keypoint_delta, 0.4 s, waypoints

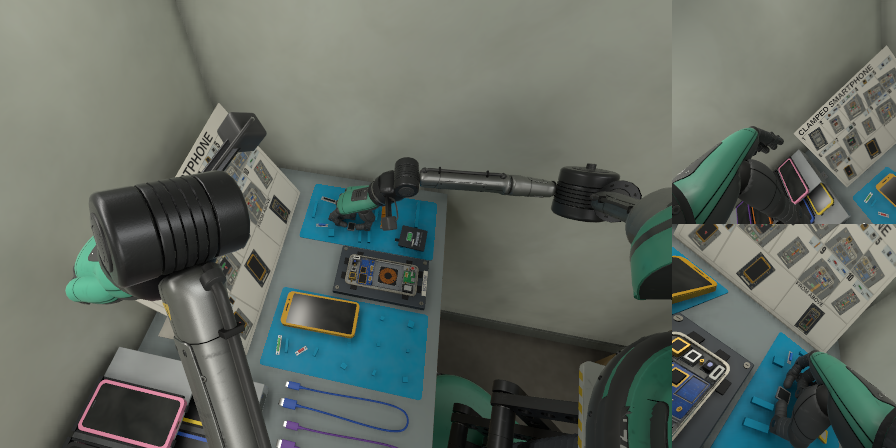R 31 769 495, -1 100 0, -98 -1 21, 9, tips 18 29 106, 18 62 108, 6 45 64, -10 42 58, -22 41 52. L -181 364 162, 0 100 0, 94 0 -35, 96, tips 15 12 123, 21 -106 124, 4 -106 125, -13 -107 122, -28 -104 102. Base. Camera 1617, -1 84 55, 100 1 0

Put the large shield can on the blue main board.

R500492500504500499495500501t500498500i499504500m500500501r500500500l501500500 B500500500
